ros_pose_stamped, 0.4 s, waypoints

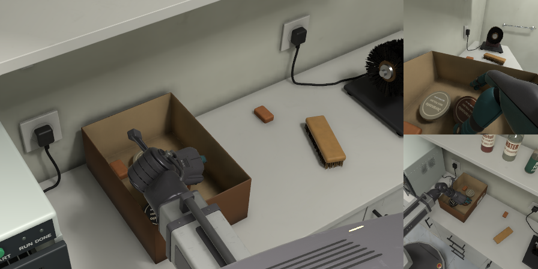R 667 -139 69, 52 -1 -85, -4 -100 -1, 88, tips 15 -4 122, 24 99 121, 6 99 123, -9 31 78, -18 32 70. Camera -147 343 1096, 59 -40 -70, -54 -84 2
pose: {position: {x: 0.6666, y: -0.1390, z: 0.0691}, orientation: {x: -0.963, y: 0.020, z: -0.270, w: 0.002}}
gripper: {position: 0.0879}
thumb: {thumb_x: 0.0154, thumb_y: -0.0038, thumb_z: 0.1224}
index: {index_x: 0.0238, index_y: 0.0988, index_z: 0.1207}
middle: {middle_x: 0.0061, middle_y: 0.0994, middle_z: 0.1232}
ring: {ring_x: -0.0086, ring_y: 0.0313, ring_z: 0.0785}
little: {little_x: -0.0184, little_y: 0.0320, little_z: 0.0702}

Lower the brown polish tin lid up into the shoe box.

pose: {position: {x: 0.6726, y: -0.1318, z: 0.1437}, orientation: {x: -0.959, y: -0.077, z: -0.271, w: 0.026}}
gripper: {position: 0.0931}
thumb: {thumb_x: 0.0154, thumb_y: -0.0098, thumb_z: 0.1224}
index: {index_x: 0.0238, index_y: 0.1037, index_z: 0.1197}
middle: {middle_x: 0.0061, middle_y: 0.1053, middle_z: 0.1232}
ring: {ring_x: -0.0089, ring_y: 0.0314, ring_z: 0.0780}
little: {little_x: -0.0181, little_y: 0.0320, little_z: 0.0705}
